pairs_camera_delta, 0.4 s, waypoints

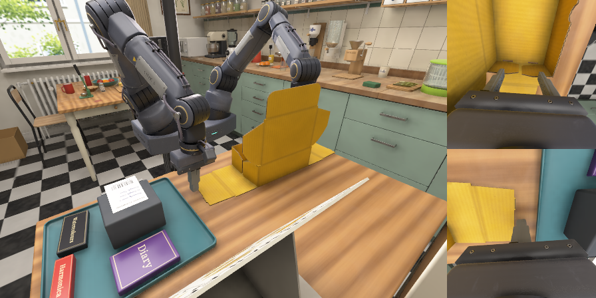R -84 106 610, -4 88 48, -79 27 -56, 0. L 253 -45 757, 3 87 49, -50 -41 76, 73. Base. Camera 419, -2 -87 -49

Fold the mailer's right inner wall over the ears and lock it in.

R: position x=+3 y=+12 z=+6 rotation rx=+0.0 ry=-0.3 rz=-0.6 grip=+1 | L: position x=-1 y=+7 z=+6 rotation rx=-0.1 ry=-0.1 rz=+0.1 grip=+1 | base forward=+0 left=+0 turn_left=+0.0
